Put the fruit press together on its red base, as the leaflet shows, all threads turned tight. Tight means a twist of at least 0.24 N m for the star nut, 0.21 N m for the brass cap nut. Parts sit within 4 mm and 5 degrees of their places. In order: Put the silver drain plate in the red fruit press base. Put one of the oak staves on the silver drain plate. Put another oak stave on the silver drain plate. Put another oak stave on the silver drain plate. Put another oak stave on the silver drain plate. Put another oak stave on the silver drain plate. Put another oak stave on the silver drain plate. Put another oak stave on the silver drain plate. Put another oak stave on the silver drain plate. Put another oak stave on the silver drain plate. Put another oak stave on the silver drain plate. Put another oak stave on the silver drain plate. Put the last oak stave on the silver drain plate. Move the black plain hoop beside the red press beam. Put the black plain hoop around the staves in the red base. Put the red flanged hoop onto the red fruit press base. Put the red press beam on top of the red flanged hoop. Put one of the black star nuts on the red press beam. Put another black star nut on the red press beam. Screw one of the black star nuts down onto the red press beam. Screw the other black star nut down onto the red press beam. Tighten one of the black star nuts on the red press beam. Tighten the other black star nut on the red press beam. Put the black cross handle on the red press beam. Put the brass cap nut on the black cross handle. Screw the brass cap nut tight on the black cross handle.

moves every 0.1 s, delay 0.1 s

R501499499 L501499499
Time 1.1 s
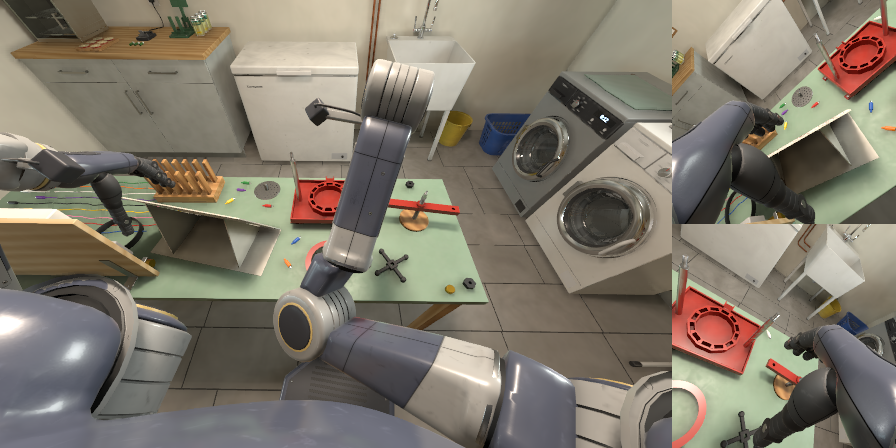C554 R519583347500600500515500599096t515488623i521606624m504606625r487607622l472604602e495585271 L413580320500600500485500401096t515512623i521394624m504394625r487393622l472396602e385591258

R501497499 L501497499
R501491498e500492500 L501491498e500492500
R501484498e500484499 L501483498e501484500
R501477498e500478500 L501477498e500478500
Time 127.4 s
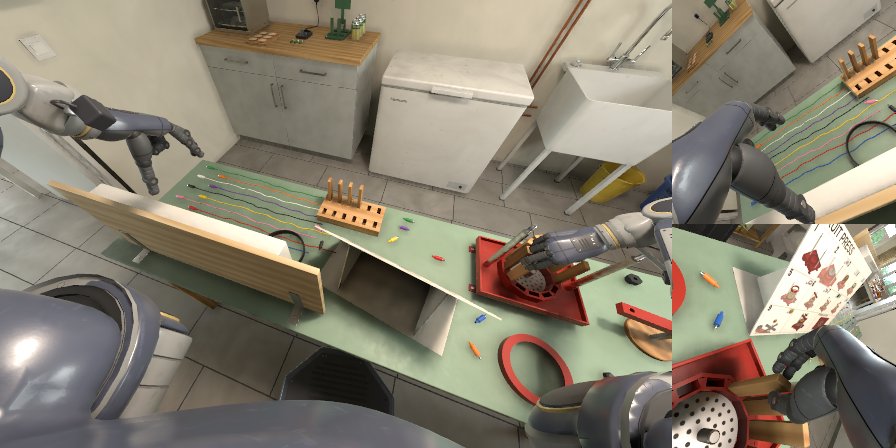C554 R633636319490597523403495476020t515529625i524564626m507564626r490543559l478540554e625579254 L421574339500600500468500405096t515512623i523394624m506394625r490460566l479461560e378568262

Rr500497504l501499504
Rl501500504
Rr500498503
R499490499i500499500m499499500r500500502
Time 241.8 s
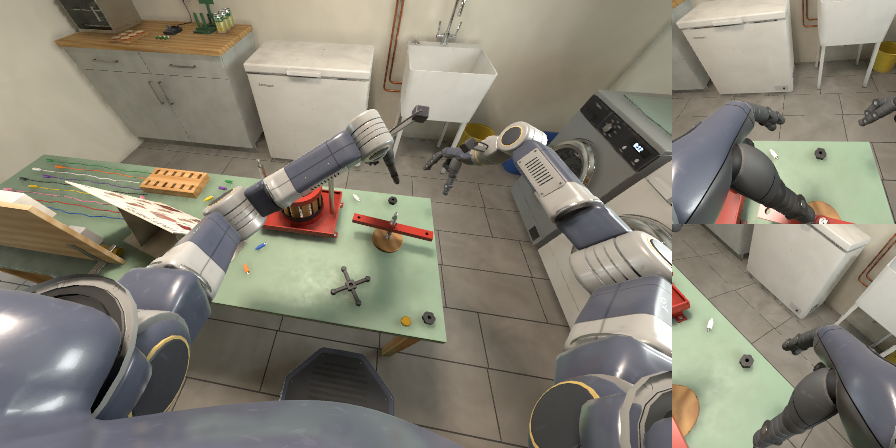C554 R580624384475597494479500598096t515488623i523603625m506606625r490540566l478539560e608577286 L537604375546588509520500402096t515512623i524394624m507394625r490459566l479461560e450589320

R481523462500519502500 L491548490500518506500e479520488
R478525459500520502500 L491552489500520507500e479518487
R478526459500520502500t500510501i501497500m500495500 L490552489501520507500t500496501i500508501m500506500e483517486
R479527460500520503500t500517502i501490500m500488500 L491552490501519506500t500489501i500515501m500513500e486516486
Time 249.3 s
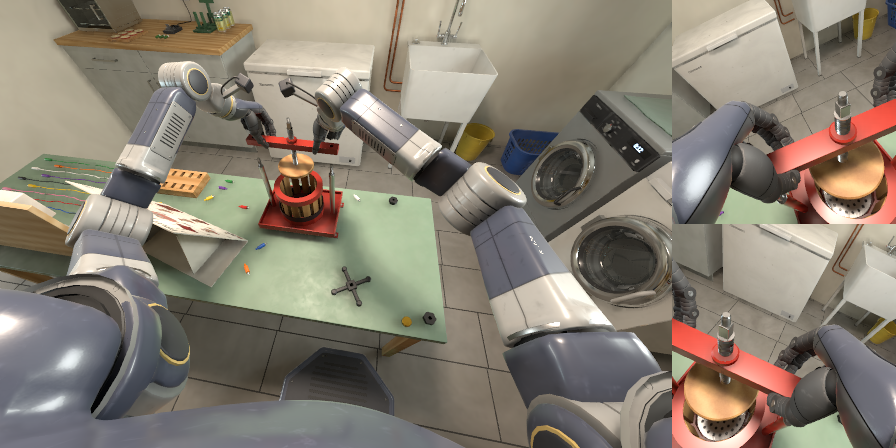C554 R488597390469595505516500599025t515527624i524567625m506567625r490543556l478541551e559567311 L452597396530595495484500401025t514474624i523434625m506434625r490457556l478458551e404580306

R501508490500499500500 L500508488
R501512489501498500500 L501512487501499500500
R502514491 L501514490501499500500
R502514494 L501514494
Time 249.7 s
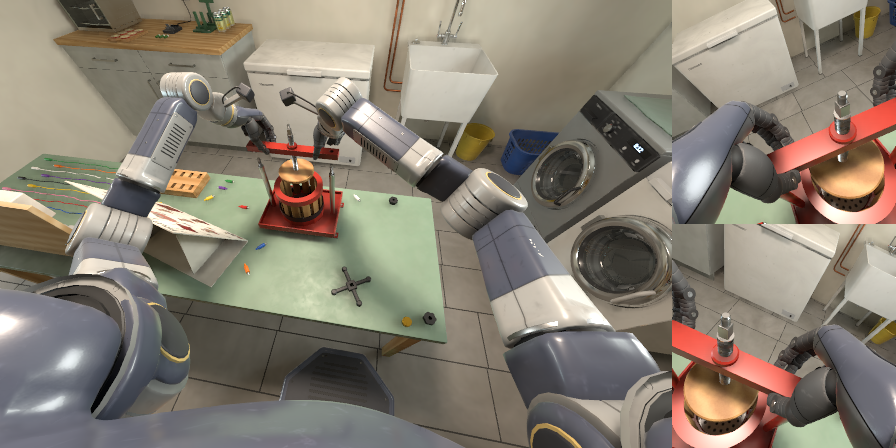C554 R488601387470595505514499599025t515527624i524567625m506567625r490543556l478541551e561570310 L452601393530595496485501401025t514474624i523434625m506434625r490457556l478458551e403583303

R502513497 L501512497
R501510499 L501510498
R501507498e498500501 L500507498
R501503497 L500503497
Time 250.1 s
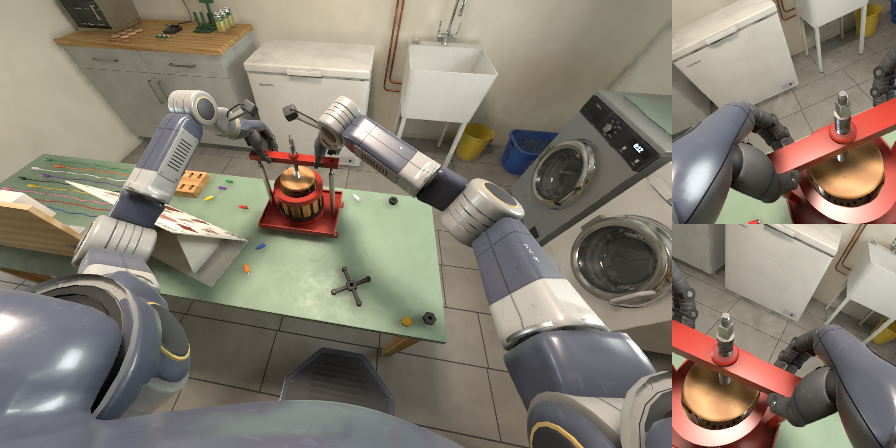C554 R488608387470595505514499599025t515527624i524566625m506566625r490543556l478541551e562574309 L452607392531595496485501401025t514474624i523434625m506434625r490457556l478458551e403588300

L501500498
hold
hold
hold
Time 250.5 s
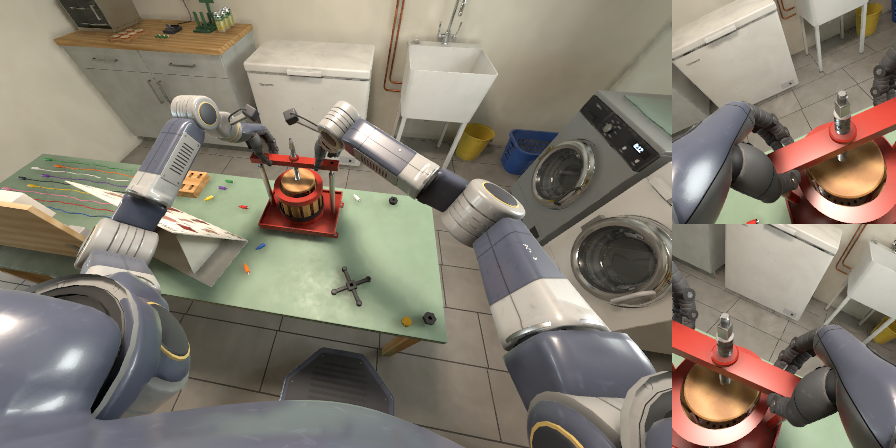C554 R488609387470595505514499599025t515527624i524566625m506566625r490543556l478541551e562574309 L452609392531595496485501401025t514474624i523434625m506434625r490457556l478458551e403589300

hold
L501496498
R502497497 L502496497
R503496496 L503496496
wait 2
R502502497 L502502497e500500500
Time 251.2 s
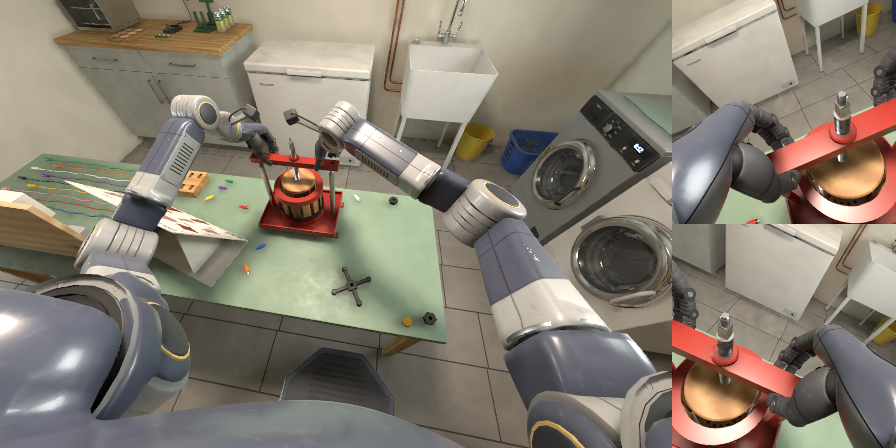C554 R488609386470595505514499599025t515527624i524567625m506566625r490543556l478541551e563574309 L452609392531595496486501401025t514474624i523434625m506434625r490457556l478458551e404589300

R502507497 L502506497e500502499
R502508498 L502508497e502504499
R502507498 L502508497t504479494m500511495e503504500
R502506498 L502506497e502504499
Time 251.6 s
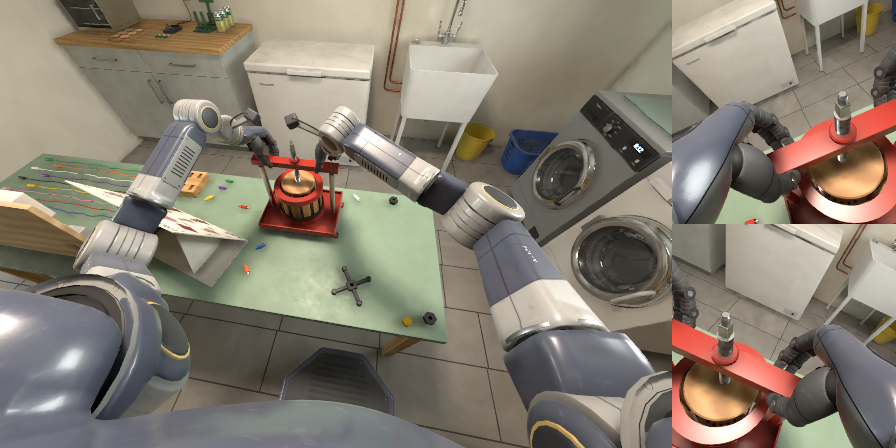C554 R488612386470595505514499599025t515527624i524567625m506566625r490543556l478541551e563576309 L452612392531595497486501401025t514473624i523434625m506434625r490457556l478458551e403590299

R502504498 L502505497e502503500
R503500498 Le502501501
R503498497
Rt500520494m499490496
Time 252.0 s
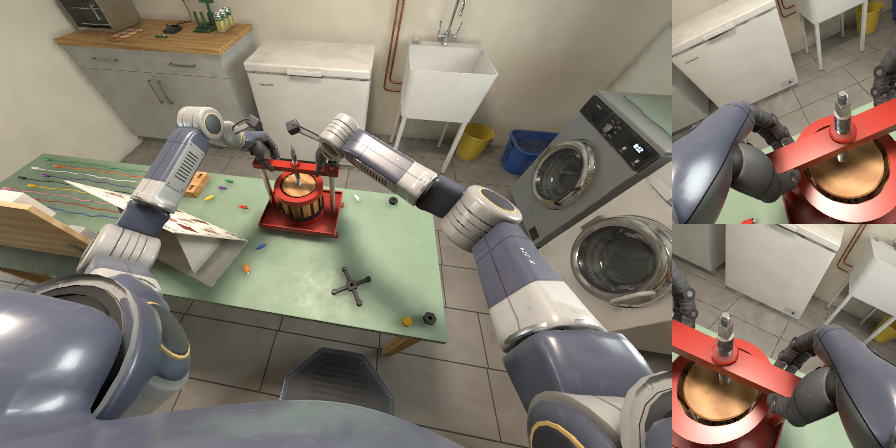C554 R488615386470595505514499599025t516527624i524567625m506566625r490543556l478541551e563577308 L452615392531595496485501401025t514473624i523434625m507434625r490457556l478458551e404591298

hold
R502499498t499515496i499493498m500492497 L503500497t503485496i499508498m499508497
Rt500505499i500498499m500497499 Lt501495499i500503499m500503499
Rt500499500i500501500m500501500 Lt500501500i500499500m500499500
Rt500498500i500502500m500502500 Lt500502500i500498500m500498500
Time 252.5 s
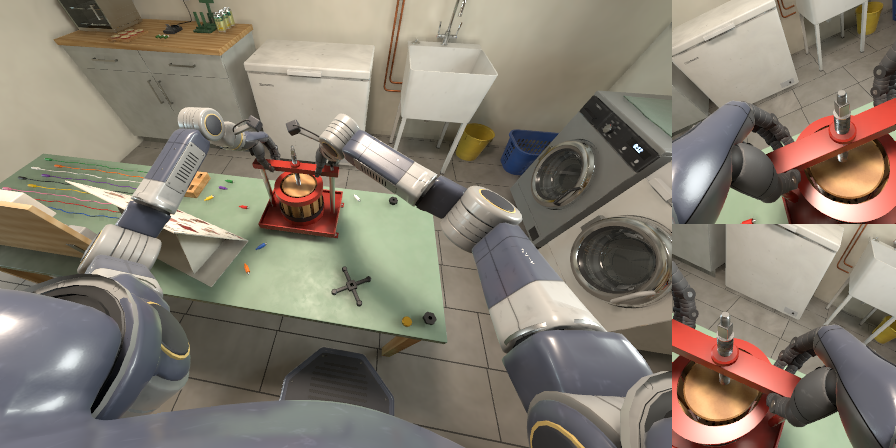C554 R488615387469595506514499599026t515526624i524567625m506567625r490543556l478541551e563577308 L452615392531595497486501401025t514473624i523433625m506433625r490457556l478458551e404592299

Rt500497500i500503500m500503500 Lt500503500i500497500m500497500
Rt500496500i500504500m500504500 Lt500504500i500496500m500496500
Rt500494500i500506500m500506500r500498504l500499504 Lt501506500i500494500m500494500r500502504l501502503
Rm500505500r500499504l500499503 Ll500501503
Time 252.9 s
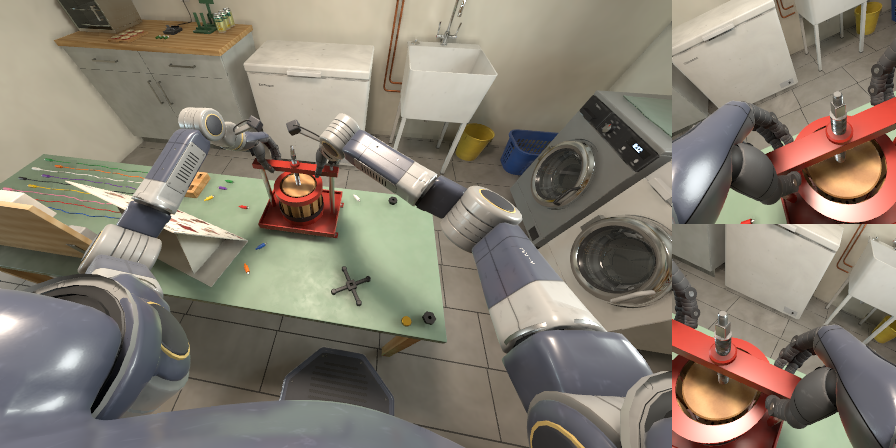C554 R488615387469595506514499599033t516523624i524571625m506570625r490543556l478541551e563577309 L452615392531595497485501401032t514477624i523429625m506429625r490457556l478458551e404592299

Rr500498507l501498505 Lr500502507l501502506
Rr500499504l500500503 Lr500500504l500501503
Rr500501503l500500503 Lr500500504
Rr500500502l500500502 Ll500500502
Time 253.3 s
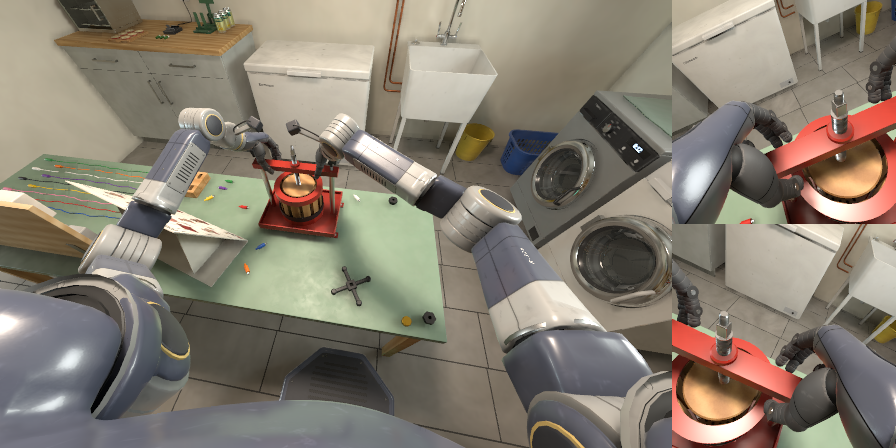C554 R488615387470595505514499599042t516518624i524575625m506575625r490541562l478540556e563577309 L452615392531595496485501401042t515481624i523425626m506425625r490459562l478460556e404592299

R501497498t499500500r500499503 L501496498t500501500i500499500m500499500r500500502
R503484497500500499500l501500501 L502484497r500500502
R507470495l501500501 L504472492500501500500t500501500l501500502
R520464486500499498500 L510471475501505501500r500501501e492491498
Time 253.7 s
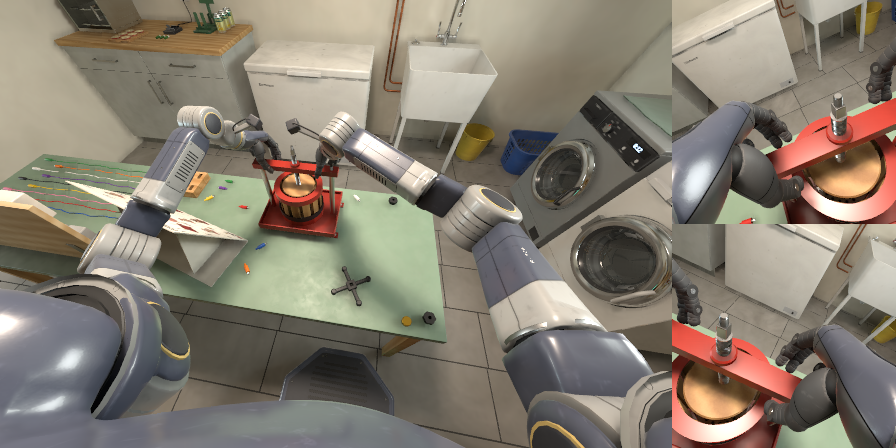C554 R488613386470595505514499599042t515518624i524575625m506575625r490540565l478540558e563576309 L452613392531595496486501401043t515482624i523424626m506424626r490459565l478460558e403591299

R535467477499498497500l500500501 L517479459501508502500e489499489
R545476471499498497500l500499501 L521493450501510503500e490508483
R549486468499498496500e545500486 L523504446501511503500l500501500e493515480
R551492468499497495500e545501482 L523509445501511503500e495517478
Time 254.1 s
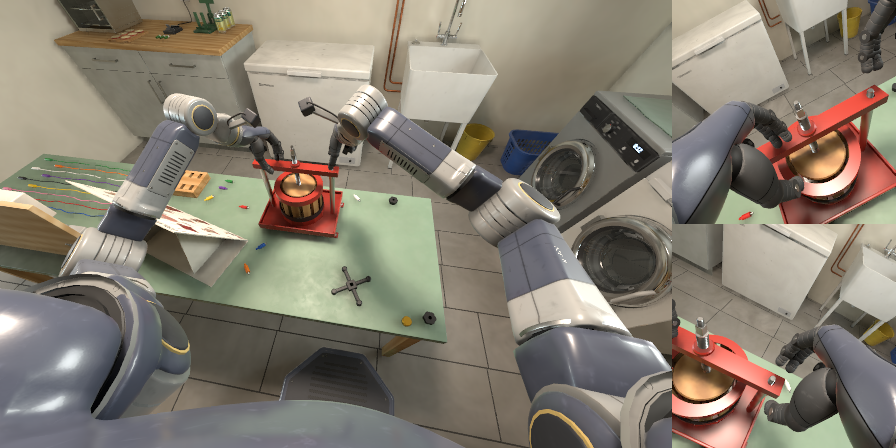C554 R501599378473596505512498599042t515518624i524575625m506575625r490540566l478539559e576573307 L458604377528596495475502403044t515482624i523424626m506424626r490460566l479460559e399590295

R551492468499497495500e543501479 L523511446500511503500e497516480
R550491468498498496500e541502476 L522511446500511503500e498516480
R550492467498498496500e539502474 L523510445500511503500e499515481
R551492467499497495500e538502470 L524510445501511503500e501514483
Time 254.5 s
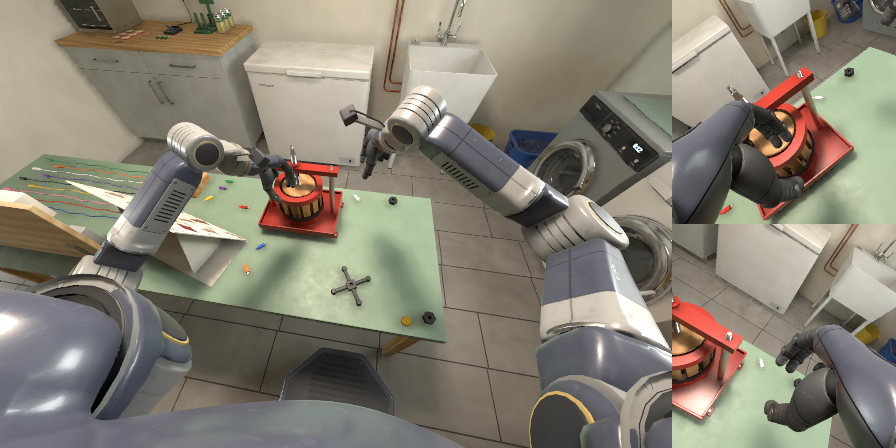C554 R523595365480598503509498600042t515518624i524575625m506575625r490540566l478539560e595573299 L468609354522597493460502408044t515482624i523424626m506424626r490460566l479461559e397598285

R551491467499497495500e536501467 L525511447501512503500e502513485
R551491468499497495500e533501465 L528513449500512503500e505512490
R551492468499498496500e531502462 L531515452501511502500e508511494
R550492468498498496500e528503460 L535517456501511502500
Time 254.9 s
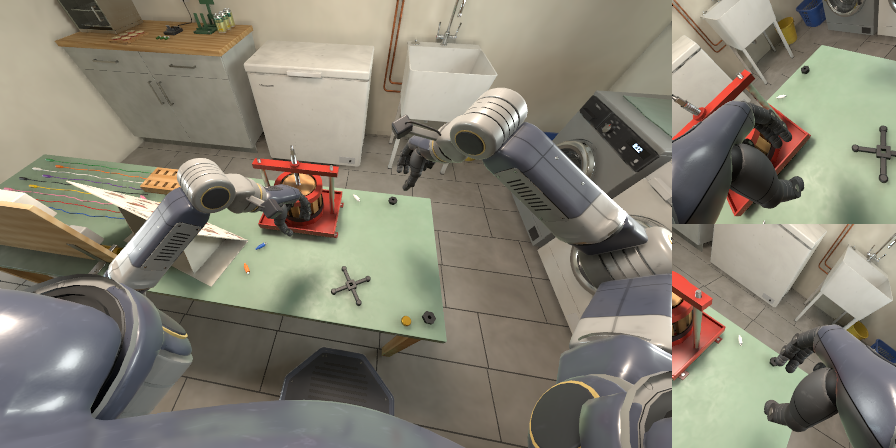C554 R545592351487599502505498600042t515518624i524575625m506575625r490540566l478539560e611574284 L478614331516598491445502417044t515482624i523424626m506424626r490460566l479461559e398604278

R550492468498497495500e524502459 L539518460501512503500
R550491468499497495500e521503456 L542520465502512503500
R550491468499498496500e518504454 L544522469502511502500
R548491468499498496500e514504455 L547523474502511502500
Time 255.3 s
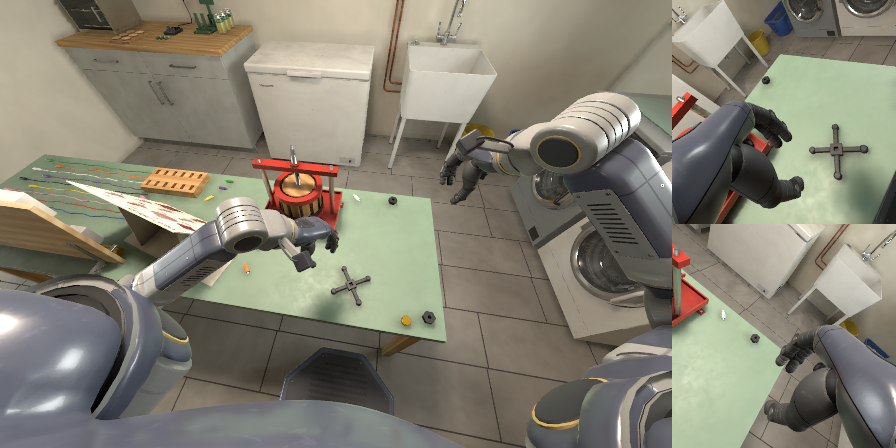C554 R568588338493600501501499600042t515518624i524575625m506575625r490540566l478539560e622576266 L495622314511599491431501427044t515482624i523424626m506424626r490460566l479461559e404609282

R546492470499498495500e510504458 L548525479502511501500
R537493476500498496500e506503466 L549526483502510501500
R524495483 L550526485502510501500
R512497491499499499500 L550525487503510501500
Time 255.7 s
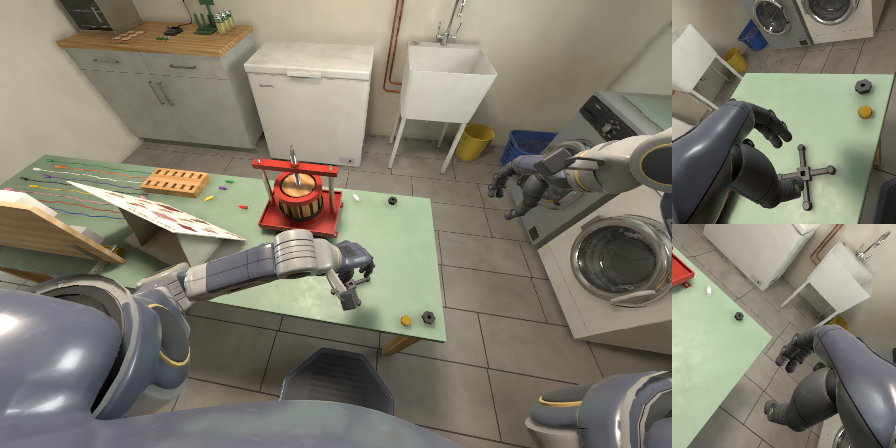C554 R587585326499600500498499600042t515518624i524575625m506575625r490540566l478539560e627578247 L516633305506600493420500440044t515482624i523424626m506424626r490460566l479461559e419614292

R503499497499500499500 L549526488503509501500
L550526488503509500500
L550526488502509500500e543498513
L550525489502509501500e544494513
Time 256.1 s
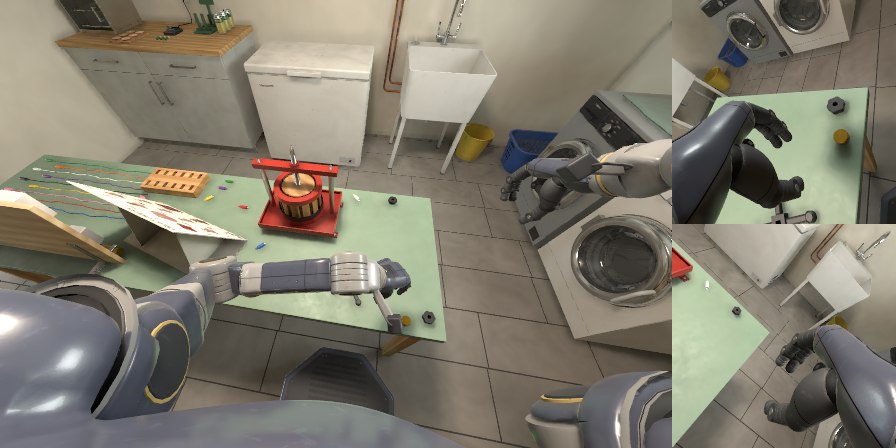C554 R590584323500600500498500600042t515518624i524575625m506575625r490540566l478539560e627578244 L538645299503600496412500452044t515482624i523424626m506424626r490460566l479461559e438616298

R499499499 L550525489503509500500e545493510
L549526489503509500500e545492506
L545525490502509500500e543492503
L531525493501506500500e529496498
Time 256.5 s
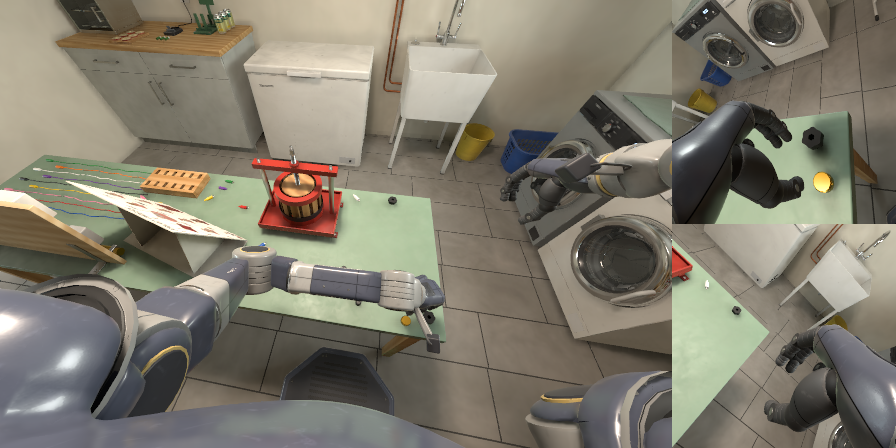C554 R590585323500600500498500600042t515518624i524575625m506575625r490540566l478539560e627578245 L560657294500600499406499466044t515482624i523424626m506424626r490460566l479461559e459613303

L516523498501503499500e514500495
L505513501
hold
hold
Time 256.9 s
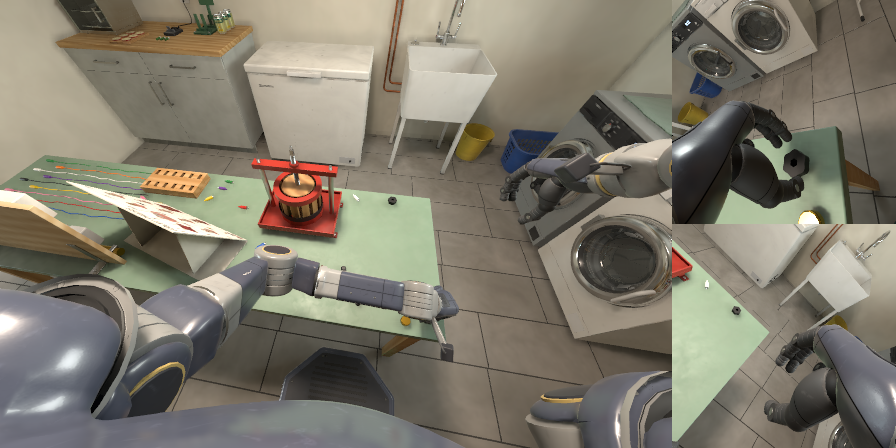C554 R590585324500600500498500600042t515518624i524575625m506575625r490540566l478539560e627578245 L569667292499600500404499472044t515482624i523424626m506424626r490460566l479461559e467612302

R499499499
hold
hold
R498499500 L498500500
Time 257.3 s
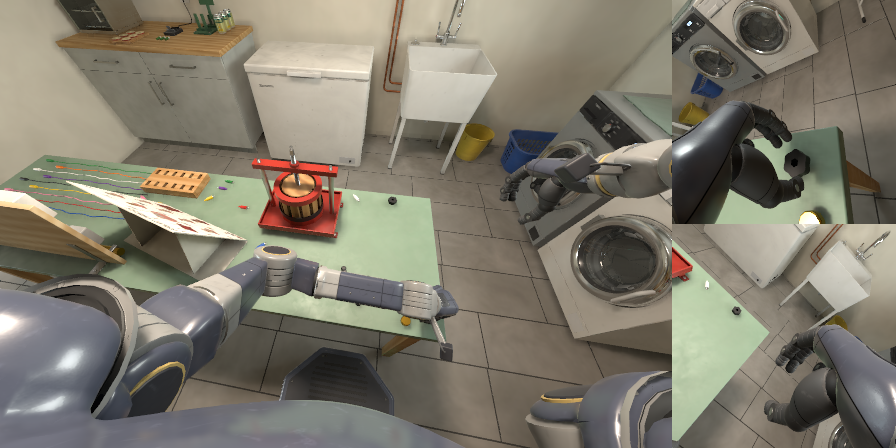C554 R590585324500600500498500600042t515518624i524575625m506575625r490540566l478539560e627578245 L569667292499600500404500472044t515482624i523424626m506424626r490460566l479461559e467612302

R497500500 L498500501
R497500500 L498500501
hold
hold
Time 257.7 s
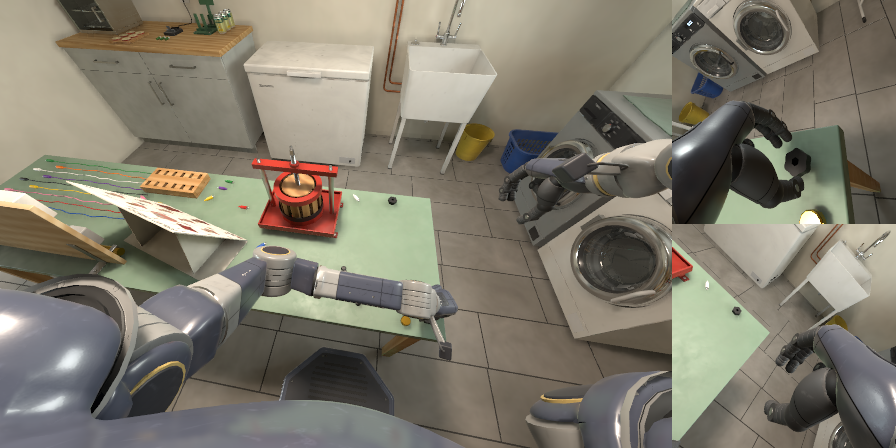C554 R590585324500600500498500600042t515518624i524575625m506575625r490540566l478539560e627578245 L569667292500600500404500472044t515482624i523424626m506424626r490460566l479461559e467613302

L499500499
L499506499
L499511499
L499513499
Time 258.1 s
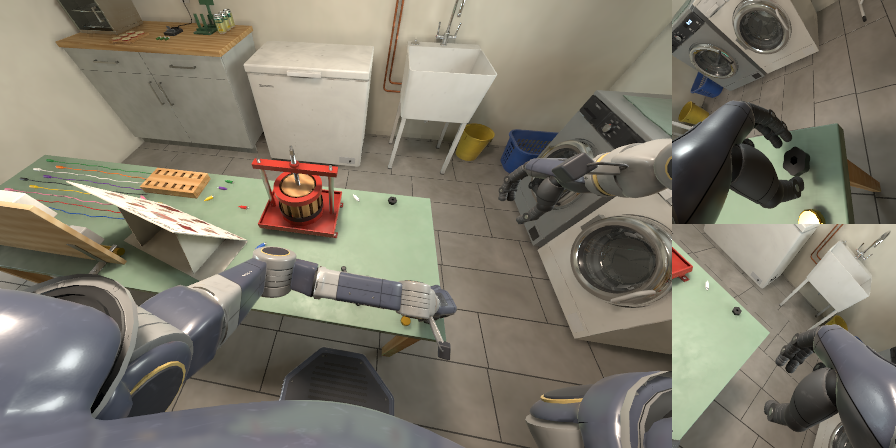C554 R590585324500600500498500600042t515518624i524575625m506575625r490540566l478539560e627578245 L569669292499600500404500472044t515482624i523424626m506424626r490460566l479461559e466613302

L499512499t500496500i500504500m500505500
L499507499500500499500t500495500i500505500
Li500505500m500505500
Lt500496500i500505500m500506500
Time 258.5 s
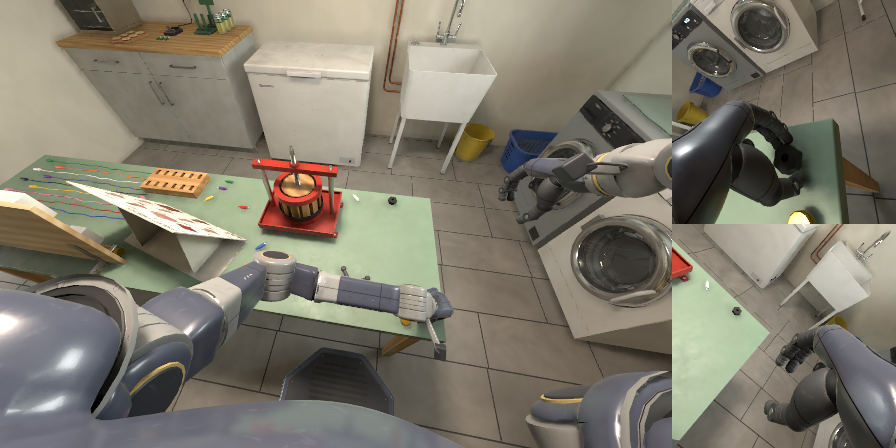C554 R590585324500600500498500600042t515518624i524575625m506575625r490540566l478539560e627578245 L569673292500600500404500472036t515479624i523428626m506428626r490460566l479461559e466614300

Lt500496500i500505500m500505500
Lt500496500i500505500m500506500
Lt500499500i500501500m500502500
Lt501491498i500504499m500504498r500500499l500499499
Lt501482495i499507497m500508496r500500497l501500497
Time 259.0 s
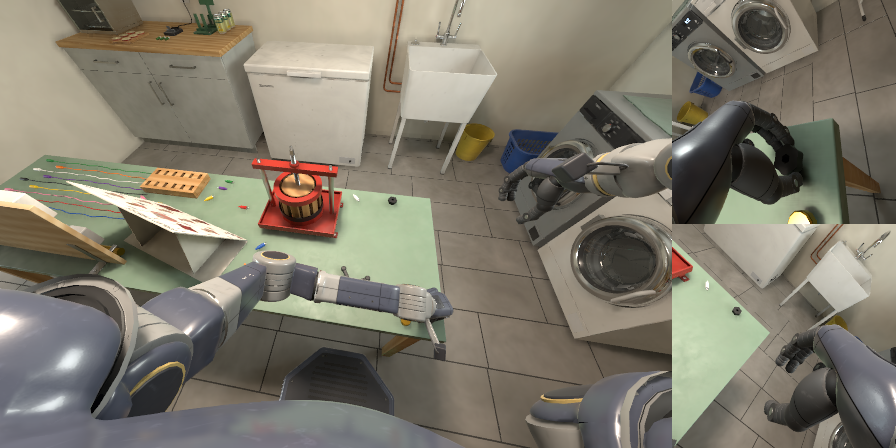C554 R590585324500600500498500600042t515518624i524575625m506575625r490540566l478539560e627578245 L569673292500600500404500472030t515478625i524432626m506433626r490460566l479461559e466614300

Lt502478494i499510497m499510496l501500497
Lr500500497l501499497
Lt502479494i499511497m499511496r500500497l501500497
Lt501486496i499508498m500508497r500500497l500500498
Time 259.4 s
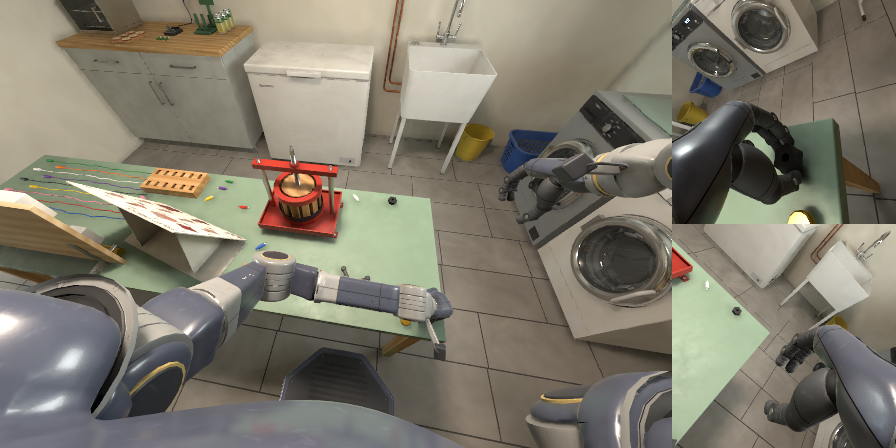C554 R590585324500600500498500600042t515518624i524575625m506575625r490540566l478539560e627578245 L569673292500600500404500472027t515475624i524432625m506433625r490460563l479461556e466615300

Lr500500497l500500498
Lr500499497l500500498
Lm500507498l500499498
L498497500
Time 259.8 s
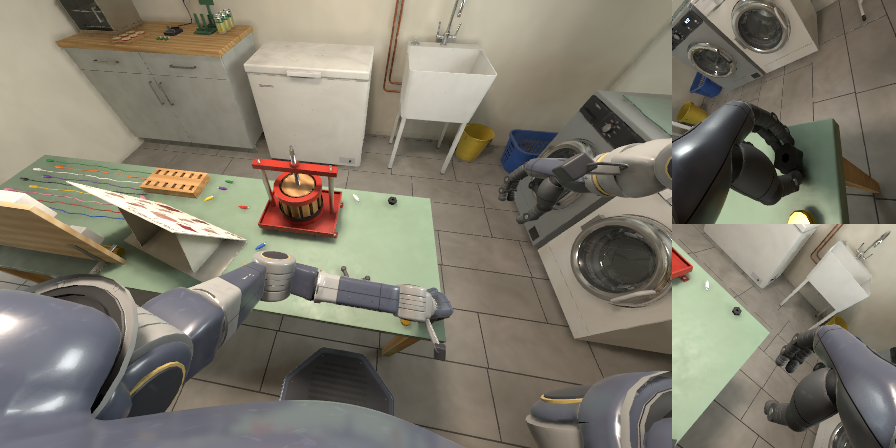C554 R590585324500600500498500600042t515518624i524575625m506575625r490540566l478539560e627578245 L569673292500600500404500472028t515476624i524433625m506433625r490460559l479460553e466615300

L495485501500499500500r500499498l500499499
L489473504500498500500e491496508
L475468510500495500500e478498508
L461468515500492500500t501484496m500508497r499499499l500499499e466502504
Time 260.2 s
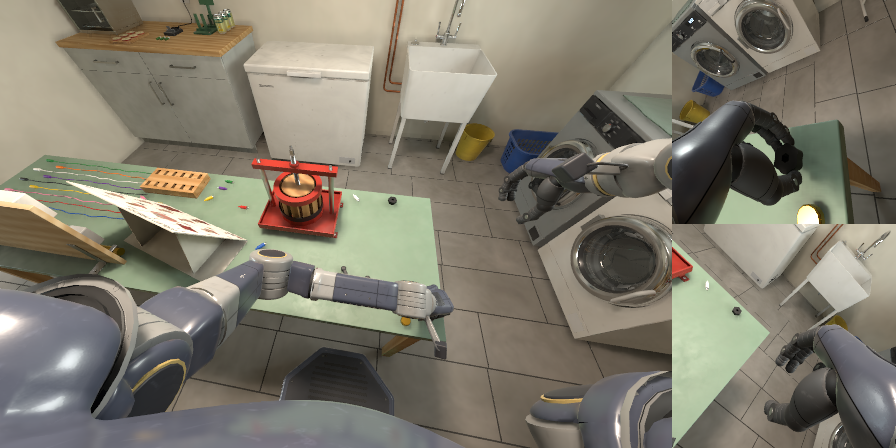C554 R590585324500600500498500600042t515518624i524575625m506575625r490540566l478539560e627578245 L567667293500600500405500470028t515476624i524433625m506433625r490459557l479459552e464614301

L454469518500490500500t501482496i499509498m500509497e461504499
L453470518499490501500t501480494i498511497m500510496r499498499e462503497
L453470519500490501500t501479494m499511496e464501496
L454470519500490501500e465499496
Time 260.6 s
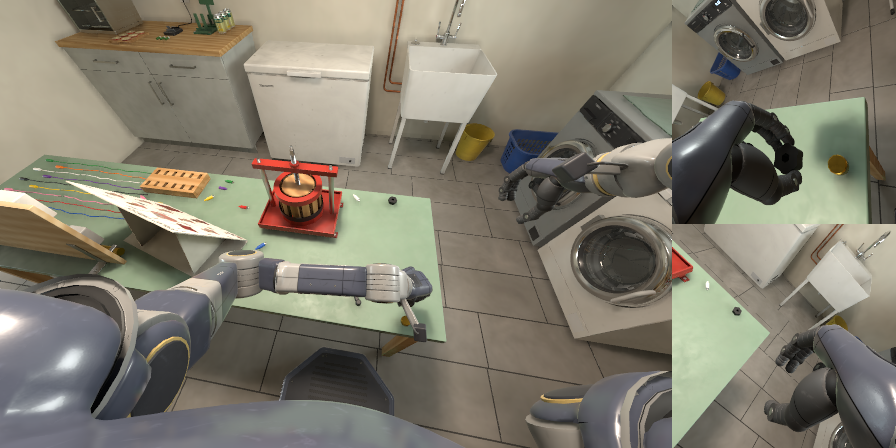C554 R590585324500600500498500600042t515518624i524575625m506575625r490540566l478539560e627578245 L549653301501600500410501457027t515475624i524433625m507433625r490458556l478458551e447615301

L454471518500490501500e466497495
L453471518500490501500e468495495
L453470519500490501500e469494495
L453470519500490501500e470492495
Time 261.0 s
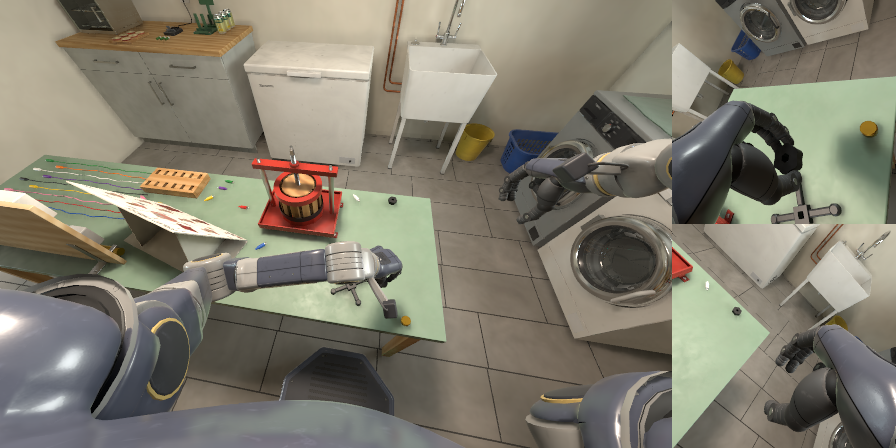C554 R590585324500600500498500600042t515518624i524575625m506575625r490540566l478539560e627578245 L529640309501600500417501444027t515475624i523433625m506434625r490457556l478458551e432615298

L453470519499490501500
L453470519499490501500
L453470519500490501500
L453470519500491501500
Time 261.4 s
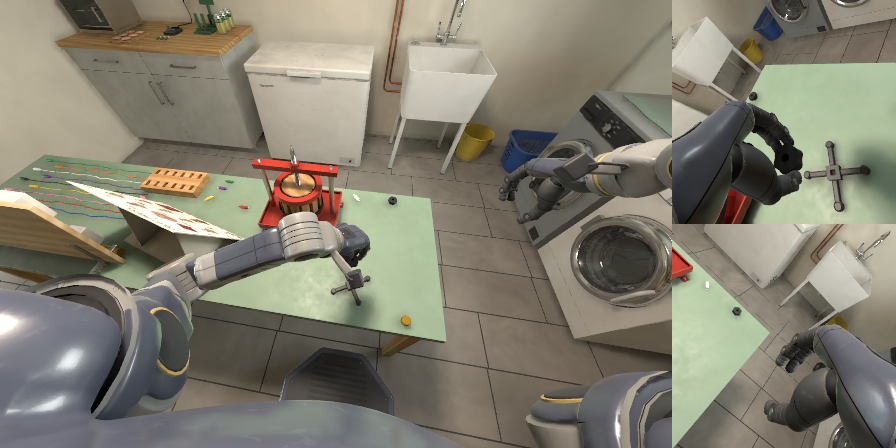C554 R590585324500600500498500600042t515518624i524575625m506575625r490540566l478539560e627578245 L509627318501600500427500432027t515475624i523433625m506434625r490457556l478458551e419611294

L453470519500490501500e475486495
L453470519500490501500e476484495
L454470519500490500500e478484495
L454470519500490500500e479484495
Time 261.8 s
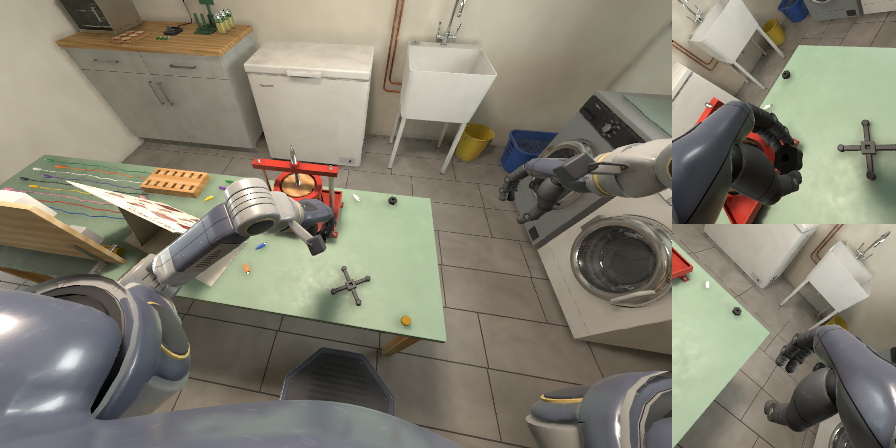C554 R590585324500600500498500600042t515518624i524575625m506575625r490540566l478539560e627578245 L489614326500600500438500422027t515475624i523433625m506434625r490457556l478458551e408606291

L454470519499490501500e481484497
L454470519500490501500e482482496
L454471519500490500500e482482495
L454471518500490500500t500482496i499509498m500509497e484481496
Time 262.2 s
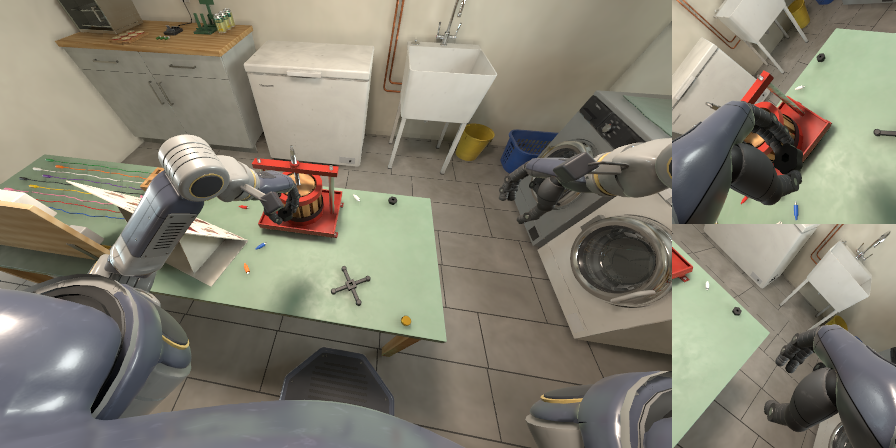C554 R590585324500600500498500600042t515518624i524575625m506575625r490540566l478539560e627578245 L468601335500600500451500413027t515475624i523433625m506434625r490457556l478458551e400599288

L455471517500490500500t500485497i499508499m500507498e484478496
L458472517500491500500i499508498e479470493
L466478513500493501500e482473493
L476484509500495501500t501484496m500508497e491484497
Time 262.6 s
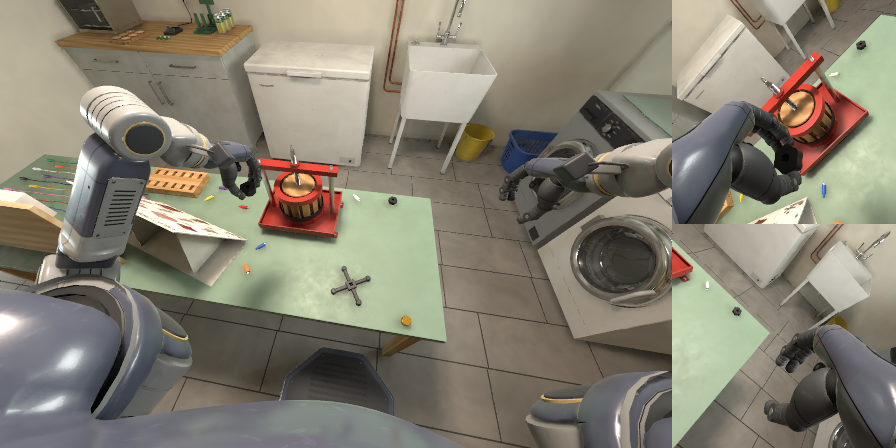C554 R590585324500600500498500600042t515518624i524575625m506575625r490540566l478539560e627578245 L449589343500600500464500407028t515476624i523433626m506433626r490457556l478458551e391589285

L488491504500497500500t501485496e497493500
Lm500507497
hold
hold
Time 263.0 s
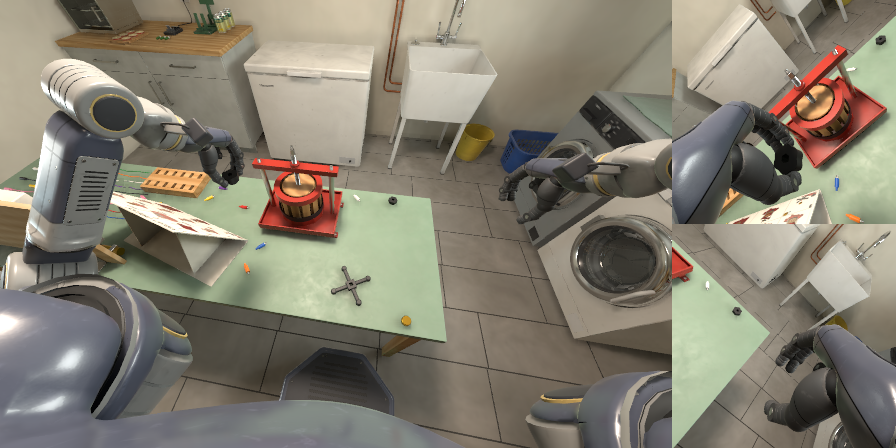C554 R590585324500600500498500600042t515518624i524575625m506575625r490540566l478539560e627578245 L443584345500600499468499405028t514476624i523433625m506433625r490457556l478458551e389585284

hold
L500500499
L501501498
hold
hold
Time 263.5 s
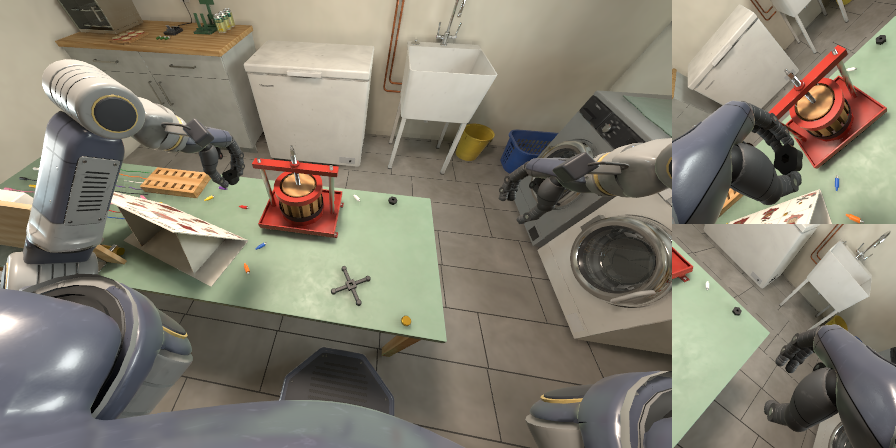C554 R590585324500600500498500600042t515518624i524575625m506575625r490540566l478539560e627578245 L443585345500600499468499405028t514476624i523433625m506433625r490457556l478458551e389585284

hold
B503503500
B511512499
B522524499
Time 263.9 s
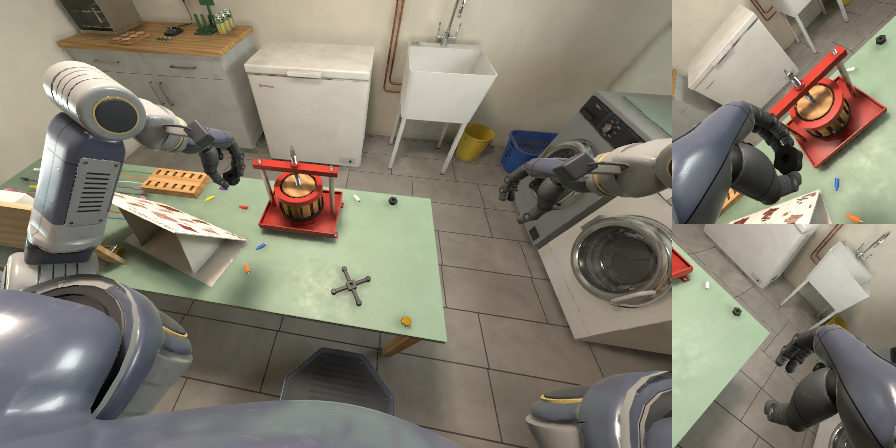C554 R590585324500600500498500600042t515518624i524575625m506575625r490540566l478539560e627578245 L443584345500600500468500405028t514476624i523433625m506433625r490457556l478458551e389585285

B530533499
B533536499
B530533498
B522524499
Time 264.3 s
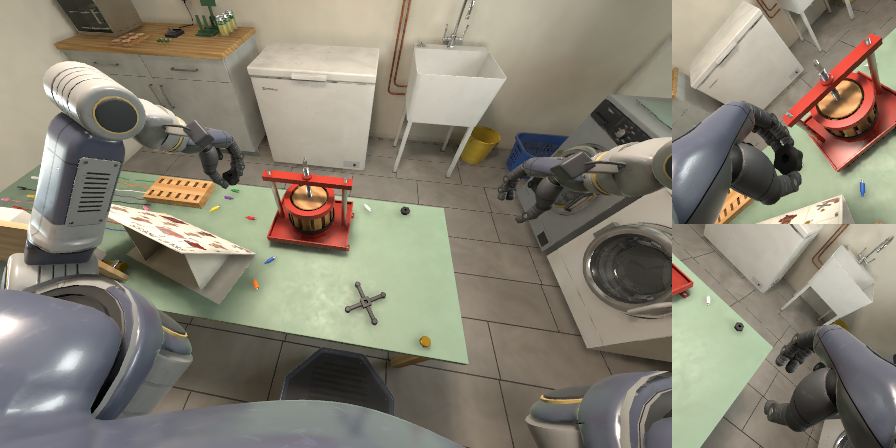C554 R590585324501600499498501600042t515518624i524575625m506575625r490540566l478539560e630578243 L443585345500600499468499405028t514476624i523433625m506433625r490457556l478458551e391585281

B510511499
hold
hold
hold
